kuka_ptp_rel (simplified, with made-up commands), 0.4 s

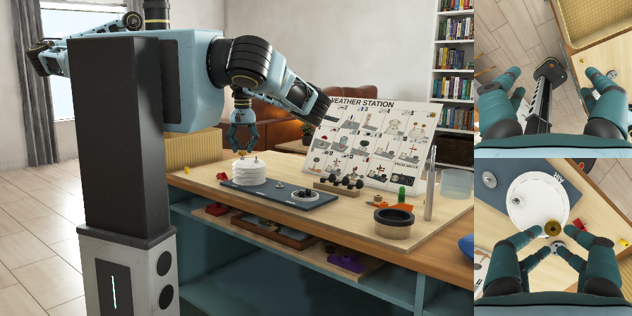R joints 60 19 -68 98 -117 103 143, 435 -29 991, 0 0 -100, -30 95 0, 31, tips 18 -24 131, 19 24 131, -19 13 128, -19 -11 128. L joints 98 84 -73 119 -77 111 -5, 369 356 1187, 0 0 -100, 73 -68 0, 94, tips 19 55 131, 19 -55 131, -19 -55 131, -19 55 131. Torso joints 788. Base. Camera -804 -669 1292, 86 46 -23, 47 -88 -2

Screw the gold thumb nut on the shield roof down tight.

R: PTP_REL {A1 6.25, A2 0.91, A3 -7.49, A4 2.10, A5 5.46, A6 -4.80, A7 -43.94}
R: GRIP(33.0)
R: SET_thumb({thumb_x 0.0, thumb_y 1.7, thumb_z -0.3})
R: SET_index({index_x 0.0, index_y -1.8, index_z -0.2})
R: SET_middle({middle_x 0.0, middle_y 4.3, middle_z 1.3})
R: SET_ring({ring_x 0.0, ring_y -3.4, ring_z 0.1})
L: PTP_REL {A1 0.12, A2 -0.12, A3 0.10, A4 -0.07, A5 0.11, A6 0.19, A7 0.10}
L: GRIP(94.7)
SET_torso({t1 -1.1})
